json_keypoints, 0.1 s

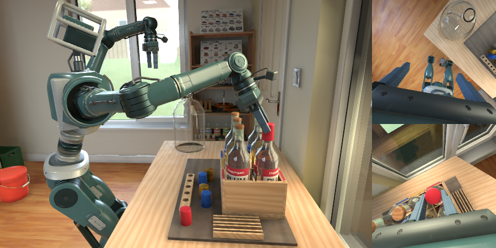R 527 -587 295, 36 -33 -87, -69 -72 -1, 33. L 387 152 460, 0 0 -100, 0 -100 0, 110. Base. Camera 30 -1167 509, 36 89 -26, 92 -38 -3
{"right": {"points": [484.1, -547.7, 399.5, 545.2, -567.8, 294.8, 508.4, -606.4, 294.3]}, "left": {"points": [387.2, 152.1, 579.9, 387.5, 87.0, 460.0, 387.4, 217.0, 459.8]}, "base": [0.0, 0.0, 0.000]}

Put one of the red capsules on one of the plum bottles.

{"right": {"points": [485.2, -548.6, 396.3, 550.5, -562.5, 290.9, 503.3, -611.9, 290.3]}, "left": {"points": [388.0, 151.4, 579.8, 388.2, 86.4, 459.8, 388.1, 216.4, 459.8]}, "base": [0.1, 0.1, 0.000]}
